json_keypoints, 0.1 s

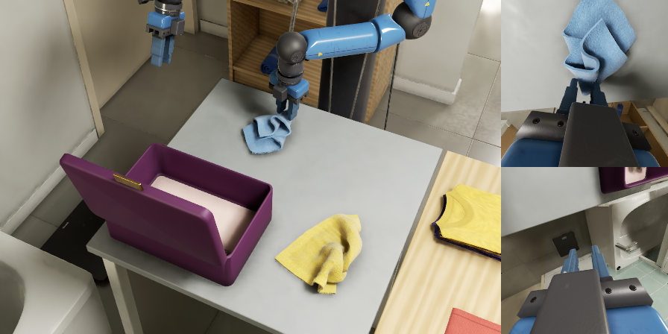R 437 -305 212, 38 0 -93, 93 0 38, 28. L 302 -7 61, -6 -4 -100, -21 -98 5, 28. Base. Camera 1448 541 1225, -58 -34 -74, -50 87 0
{"right": {"points": [391.4, -304.6, 322.7, 414.6, -305.0, 202.5, 459.2, -304.9, 220.8]}, "left": {"points": [308.9, -2.0, 180.3, 296.8, -30.6, 61.9, 306.8, 16.1, 59.3]}, "base": [0.0, 0.0, 0.000]}

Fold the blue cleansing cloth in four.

{"right": {"points": [391.7, -304.8, 322.8, 414.9, -305.1, 202.6, 459.5, -305.0, 220.9]}, "left": {"points": [309.8, -1.6, 197.5, 296.4, -29.4, 79.1, 309.5, 16.5, 76.5]}, "base": [0.2, 0.0, 0.000]}
